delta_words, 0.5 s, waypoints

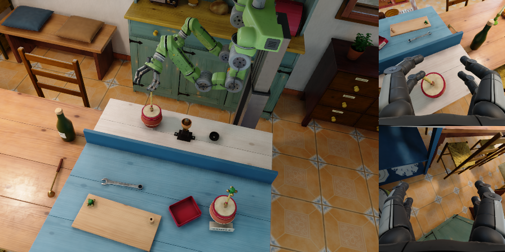R -35 1218 1579, -59 74 -31, -75 -38 54, 126, tips 18 -74 147, 18 74 147, -18 74 147, -18 -74 147. L -141 1075 1116, -45 62 -64, -80 4 60, 71, tips 18 43 146, 18 -44 147, -18 -44 145, -18 44 147. Base. Camera 1363, 7 78 62, 100 -9 0

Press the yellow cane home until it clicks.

R left 4 down 1 near 2 tipright 1 L up 17 away 2 tipaway 2 tipleft 1i500500500m500498504r500500500 B500500500
